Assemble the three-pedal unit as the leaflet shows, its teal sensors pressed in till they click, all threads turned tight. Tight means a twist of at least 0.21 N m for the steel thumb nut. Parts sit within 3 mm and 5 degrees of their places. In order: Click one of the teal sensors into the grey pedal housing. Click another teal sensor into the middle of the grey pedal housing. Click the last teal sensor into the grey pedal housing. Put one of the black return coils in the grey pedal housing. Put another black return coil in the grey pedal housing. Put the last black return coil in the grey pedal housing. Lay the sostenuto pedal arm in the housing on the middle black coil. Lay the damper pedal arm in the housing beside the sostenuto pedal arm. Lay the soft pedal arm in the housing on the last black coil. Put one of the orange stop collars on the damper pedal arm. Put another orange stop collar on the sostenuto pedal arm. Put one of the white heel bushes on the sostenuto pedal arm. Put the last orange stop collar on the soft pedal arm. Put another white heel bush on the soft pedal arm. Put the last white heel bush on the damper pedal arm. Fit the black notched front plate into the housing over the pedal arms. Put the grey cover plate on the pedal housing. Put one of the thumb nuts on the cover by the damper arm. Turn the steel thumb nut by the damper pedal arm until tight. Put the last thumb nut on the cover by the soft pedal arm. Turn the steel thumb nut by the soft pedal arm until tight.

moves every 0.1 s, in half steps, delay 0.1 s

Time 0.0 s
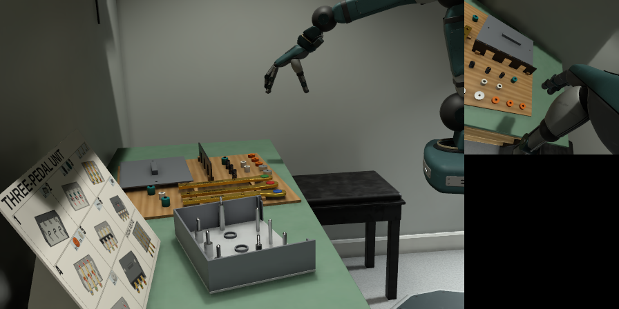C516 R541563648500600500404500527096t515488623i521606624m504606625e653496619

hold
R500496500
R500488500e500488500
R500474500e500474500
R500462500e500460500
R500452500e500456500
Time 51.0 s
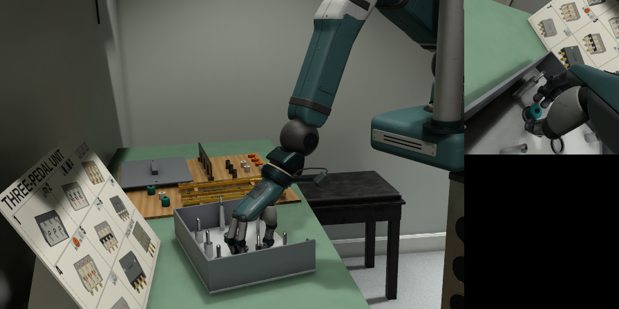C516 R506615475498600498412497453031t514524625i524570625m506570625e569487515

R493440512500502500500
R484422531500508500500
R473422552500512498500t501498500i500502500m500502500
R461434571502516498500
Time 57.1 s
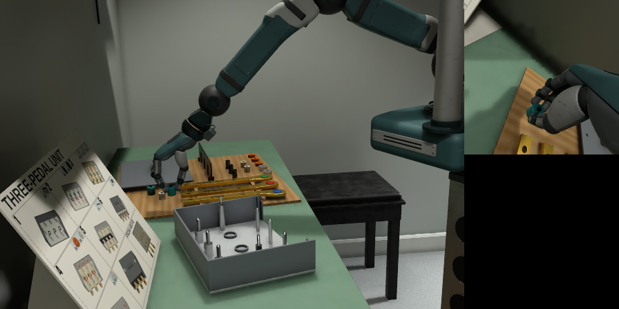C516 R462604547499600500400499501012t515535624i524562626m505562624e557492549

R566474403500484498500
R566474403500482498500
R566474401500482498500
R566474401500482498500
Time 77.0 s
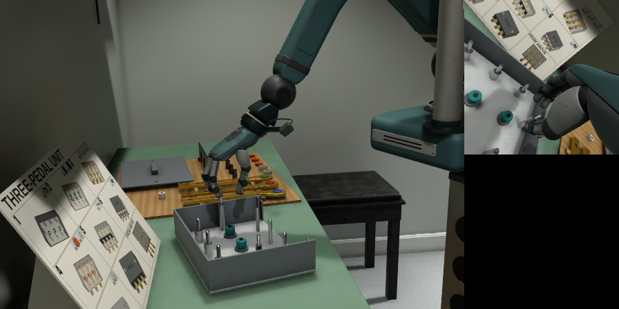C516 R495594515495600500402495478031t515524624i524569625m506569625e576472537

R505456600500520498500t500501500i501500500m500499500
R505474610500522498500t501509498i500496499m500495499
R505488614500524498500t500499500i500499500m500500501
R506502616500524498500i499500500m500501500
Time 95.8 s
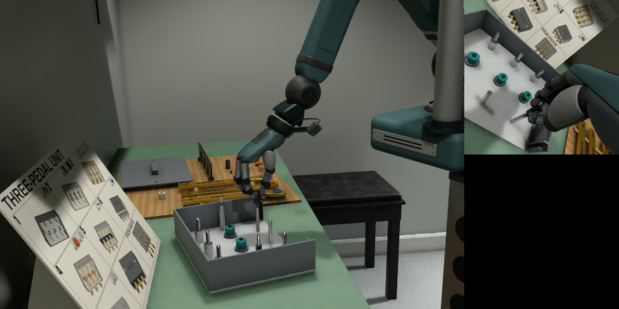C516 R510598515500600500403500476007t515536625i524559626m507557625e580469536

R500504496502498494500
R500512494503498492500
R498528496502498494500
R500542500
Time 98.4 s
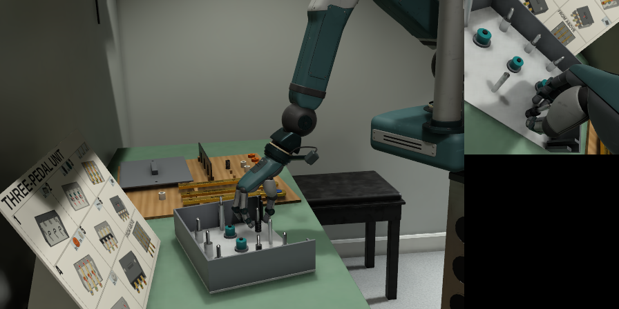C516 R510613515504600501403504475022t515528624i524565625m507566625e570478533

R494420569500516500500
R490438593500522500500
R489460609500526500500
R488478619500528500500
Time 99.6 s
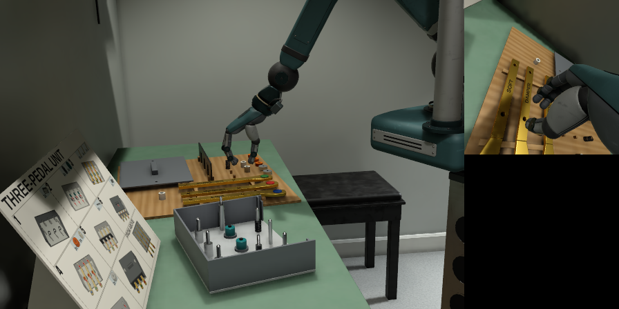C516 R503596577503600499403503526026t515526624i524567626m507568625e579471563

R490508627502522502500
R490508627502522502500
R490510625502522502500
R490508623502520502500
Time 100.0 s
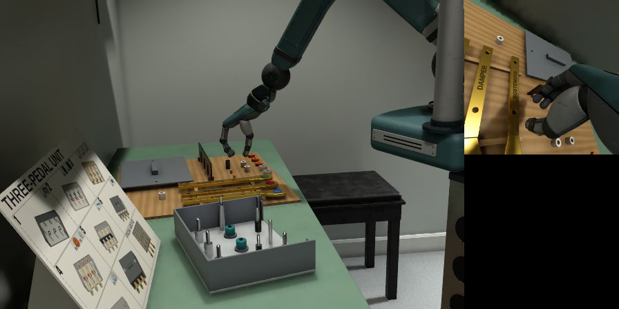C516 R501598599502600499408502539026t515526624i524567626m507568625e577474570

R490508623502520502500
R490508623502520502500
R492508617502518502500
R494506597502514502500
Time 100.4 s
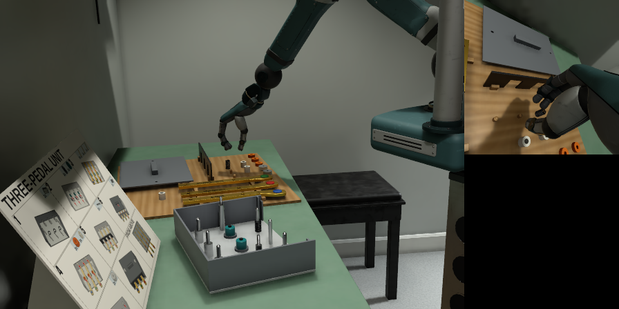C516 R498599623501600499415501552026t515526624i524567626m507568625e575481581

R497504570502510502500
R498504538
hold
hold
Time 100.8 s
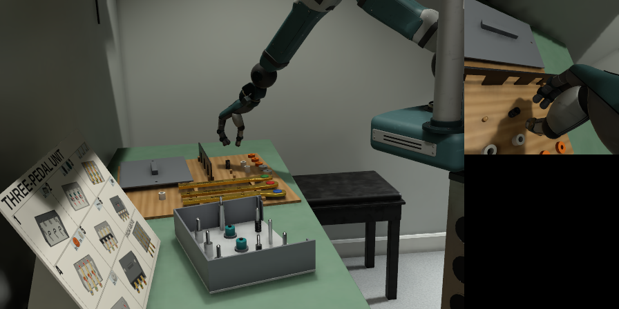C516 R496600638500600500419500558026t515526624i524567626m507568625e574486587

hold
R494516496500498500500
R486534493
R479548489500496500500
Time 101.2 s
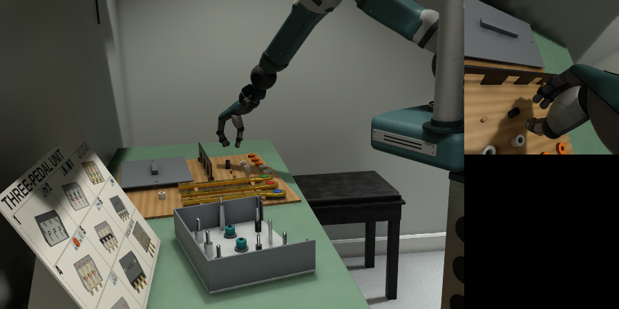C516 R496602638500600500418500558026t515526624i524567626m507568625e573487588

R481550491500496500500
R489548493
R496538498
R498522498
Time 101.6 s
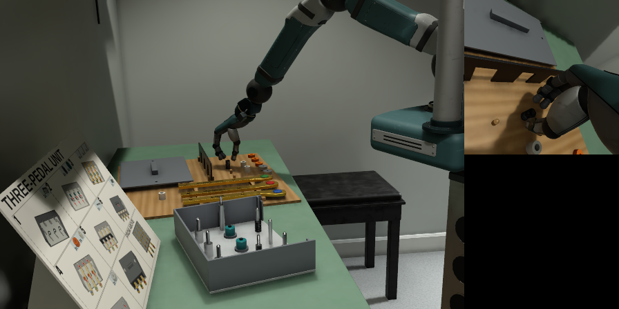C516 R493613636500600500417500556026t515526624i524567626m507568625e568495590

R500508500
R500500500
Rt500505500i500494500m500495500
hold
Rt500505500i500494500m500495500
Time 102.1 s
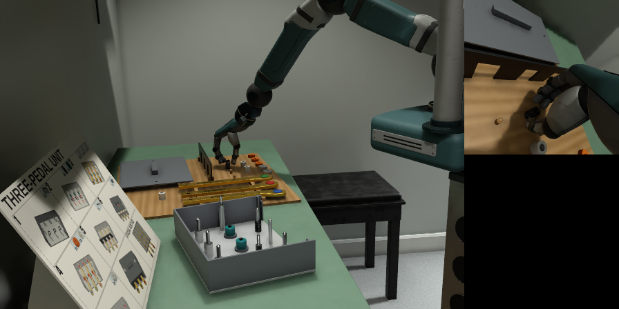C516 R493614636500600500417500556025t515527624i524566626m507567625e567496590

Rt500504500i500494500m500495500
Rt500504500i500494500m500495500
Rt500504500i500494500m500495500
Rt500504500i500493500m500495500
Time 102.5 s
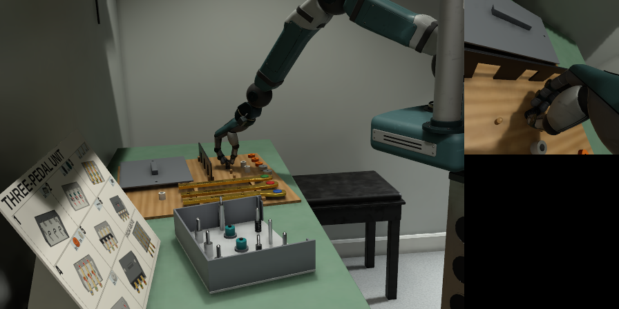C516 R493614636500600500417500556011t515533624i524558626m507559625e568496590

Rt500499500i500499499m500495500
Rt500502499i499497498m500499499
Rt501508498i499496498m500499499
Rt502513496i499494498m500498498
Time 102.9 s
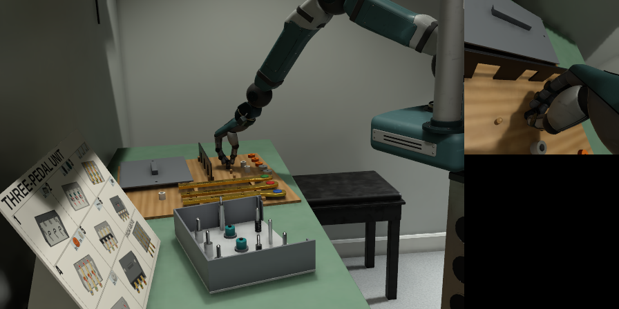C516 R493614636500600500417500556009t515532625i524556626m507556626e568496590

Rt501510497i499495499
hold
Ri498494498
Rt502508498
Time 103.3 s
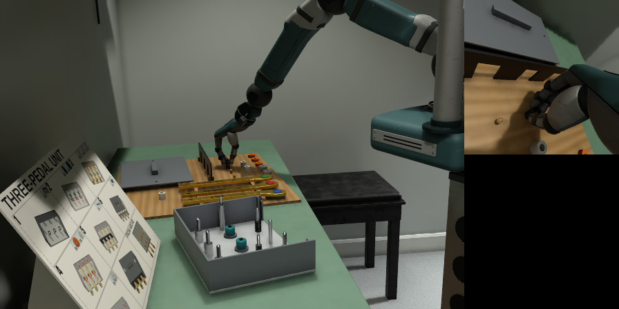C516 R493614636500600500417500556007t514535624i525556626m507557625e568496590

hold
hold
R500474498
R501452490500498500500
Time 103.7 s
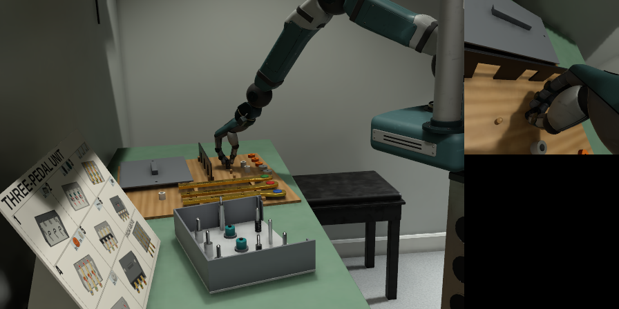C516 R493614636500600500417500556007t514534624i525556626m507557625e568496590

R507448455500494500500
R515462419500488500500
R517474395500484500500
R519482387500484500500t503510497i498494498m499496498
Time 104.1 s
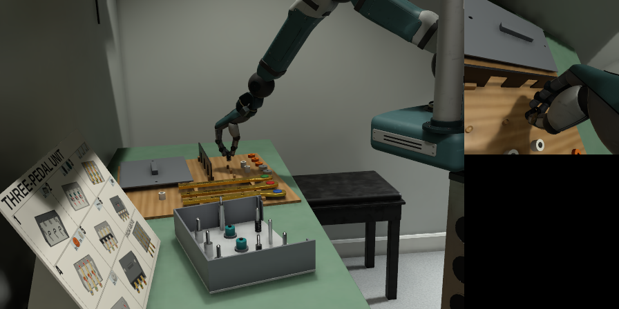C516 R494605625500600500414499552007t514534624i525556626m507557625e572485582

R518486385498482498500t503511497i498493498
R516486385498482498500
R516484383500480498500
R516484383500480500500i498492497
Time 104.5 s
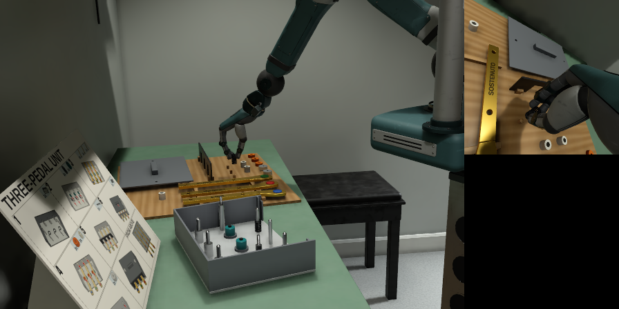C516 R498602605500600500409500542006t515535624i524556626m506556625e574479574

R516486383498480500500
R516486381498478500500
R516486381498476498500
R516484381500476498500
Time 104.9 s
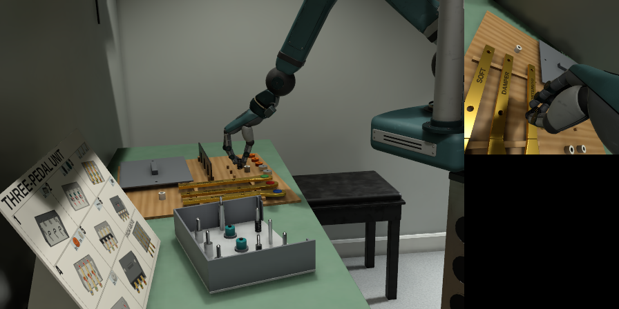C516 R502599582500600500404499528006t515535624i524556626m506556625e577472564

R516484381498476500500
R518484379498476500500
R518484379498474500500
R516484381500474500500
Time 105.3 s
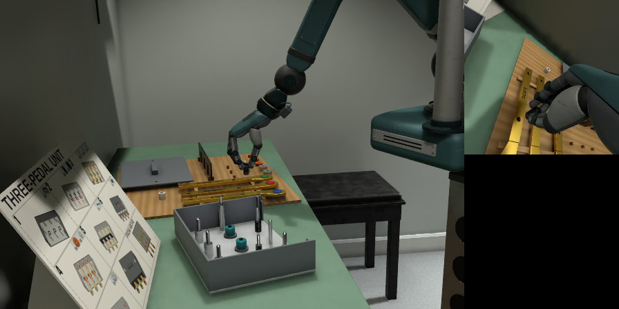C516 R506596559500600500401500512006t515535624i524556626m506556625e581468554

R516486379500472500500
R518486379498472498500
R518484379498472498500
R518484379498474500500
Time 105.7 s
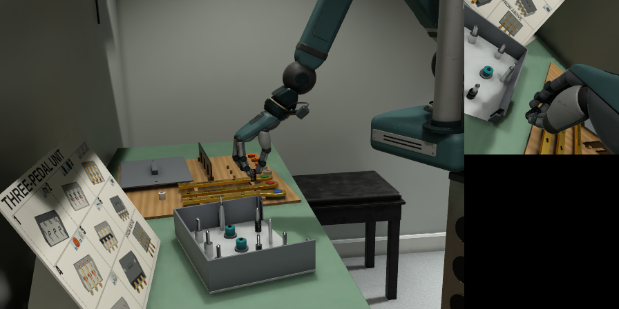C516 R509593536500600501400500492006t515535624i524556626m506556625e585465545

R518486379498472500500
R518488379498472500500
R517500389498476500500
R516516403498480500500
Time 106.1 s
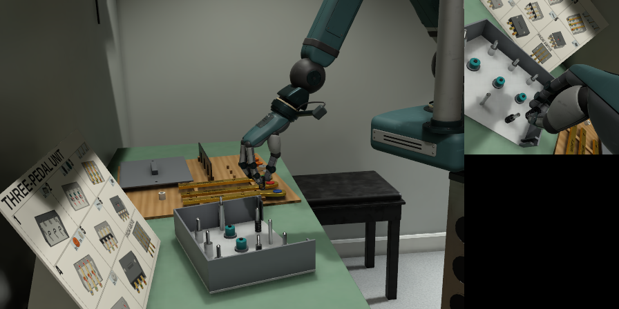C516 R513590513500600500404500473006t515535624i524556626m506556625e588464537

R511536429500486500500
R507546455500490500500
R505534478
hold
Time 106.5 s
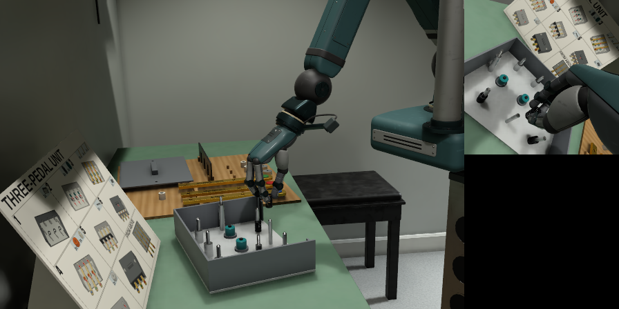C516 R516597498500600500407500462006t515535624i524556626m506556625e583469529

hold
hold
hold
R500500500
R500504500498502500500
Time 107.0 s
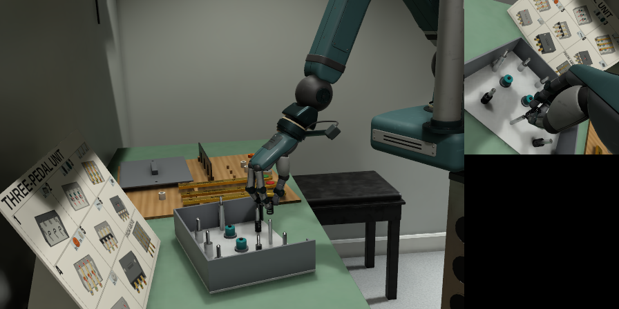C516 R516597498500600500407500462006t515535624i524556626m506556625e583469529

R500510498496506500500
R502522498496506500500
R502536498
R502546500t502511497i498492497m500497499
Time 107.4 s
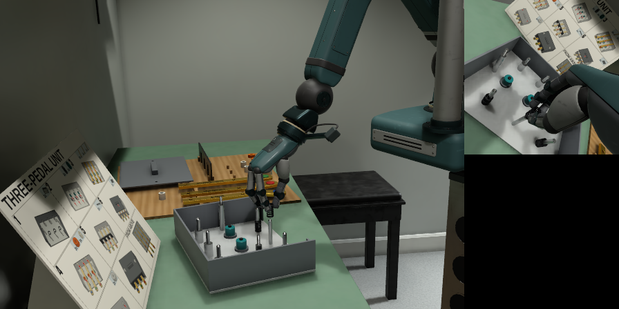C516 R516600497500600497406499465006t515535624i524556626m506556625e580471528

R500552500500500500500
R500550500
R500546500
R502534500
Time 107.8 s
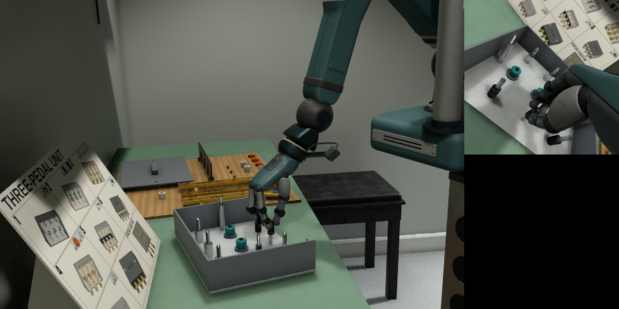C516 R516609497500600497406499465006t514535624i524555626m506557625e574477526

R502518500
hold
hold
Rt502508498i498494498m500498499
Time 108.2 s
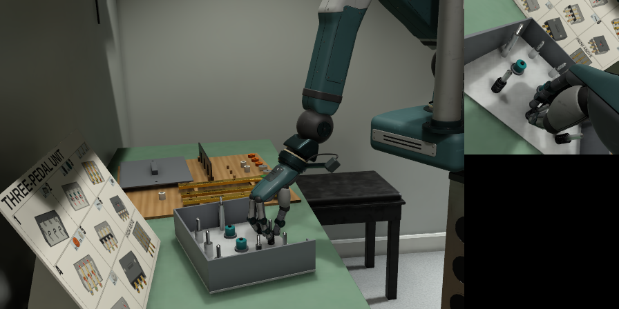C516 R516614497500600497406499465006t514535624i524555626m506557625e571480524

Rt501503499i499498499m500499499
Rt500499500i500501500m500501500
Rt500497500i500503500m500503500
Rt500495500i500505500m500505500
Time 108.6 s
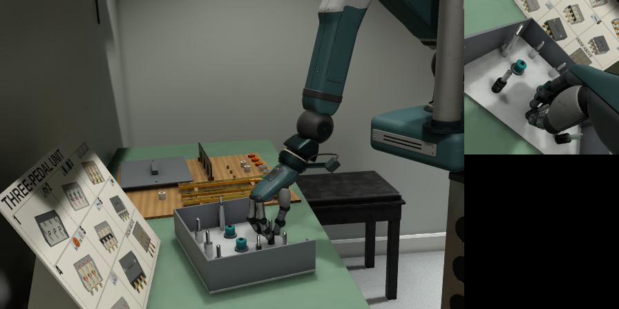C516 R516614497500600497406499465008t513534624i524556626m506557625e571480524

Rt501492500i501512500m500509500
Rt501495500i500509499m500507500
Rt501498500i499504499m500503500
Rt501501500
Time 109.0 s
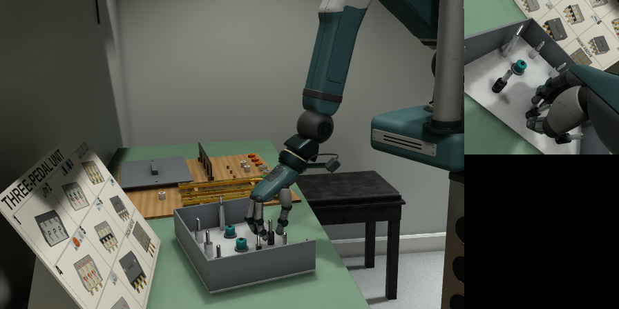C516 R516614497500600497406499465024t514527624i525566626m506565625e571480524

hold
hold
R500480500
R500464500
R500468500
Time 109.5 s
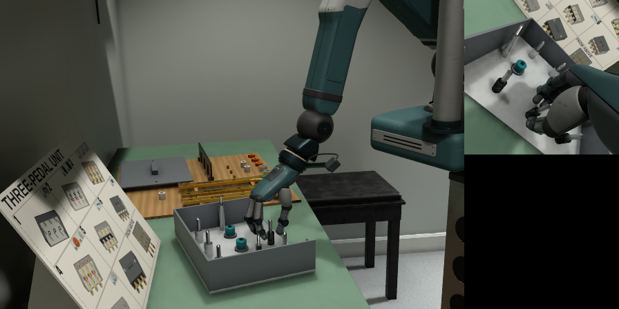C516 R516612497500600497406499465023t515528624i523566625m506566625e574477525

hold
hold
hold
hold
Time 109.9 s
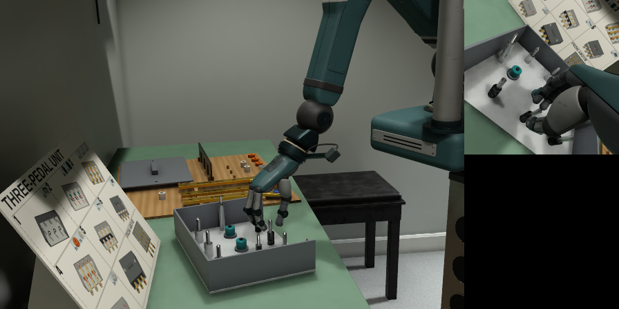C516 R516609497500600497406499465023t515528624i523566625m506566625e575476526

Rt500496501i500506502m500497498
Rt500484502i498519503m499485486
Rt500470501i495530501m499477467
Rt501467498i496532497m500484461
